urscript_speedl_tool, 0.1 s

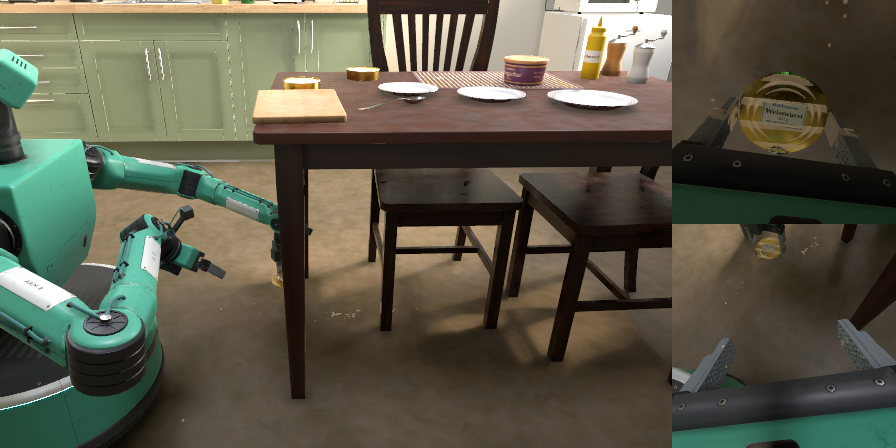R -324 624 1075, 35 71 61, 86 1 -50, 110. L -157 868 1426, 1 100 0, 50 0 -86, 92. Camera 1021, 0 43 90, 100 0 0

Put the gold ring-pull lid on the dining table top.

speedl(in_tool([0.000, 0.000, 0.000, 0.00, 0.00, 0.00]), a=5) # right
rq_move(0) # right
speedl(in_tool([-0.110, -0.123, -0.181, 0.00, 0.00, 0.00]), a=5) # left
rq_move(50) # left
